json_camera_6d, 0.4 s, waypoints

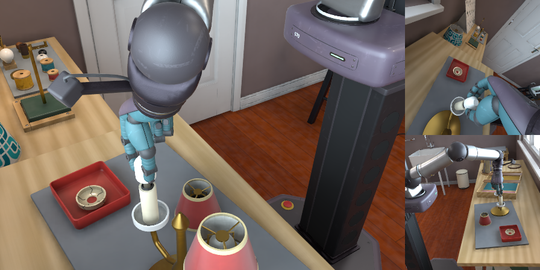R -84 46 569, 2 87 49, -39 -44 81, 22, tips 13 28 124, 24 64 125, 5 66 125, -10 43 56, -22 41 51. Base. Camera 608, 0 -80 -60
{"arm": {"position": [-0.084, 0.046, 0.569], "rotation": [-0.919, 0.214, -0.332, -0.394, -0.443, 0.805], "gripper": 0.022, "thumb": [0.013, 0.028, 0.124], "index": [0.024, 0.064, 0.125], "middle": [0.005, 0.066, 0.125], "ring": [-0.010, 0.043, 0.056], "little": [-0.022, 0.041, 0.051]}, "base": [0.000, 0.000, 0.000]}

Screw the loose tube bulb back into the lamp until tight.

{"arm": {"position": [-0.084, 0.049, 0.570], "rotation": [-0.847, -0.338, 0.409, 0.523, -0.403, 0.751], "gripper": 0.008, "thumb": [0.020, 0.049, 0.117], "index": [0.022, 0.053, 0.121], "middle": [0.006, 0.057, 0.122], "ring": [-0.011, 0.042, 0.056], "little": [-0.022, 0.041, 0.051]}, "base": [-0.001, 0.000, 0.000]}
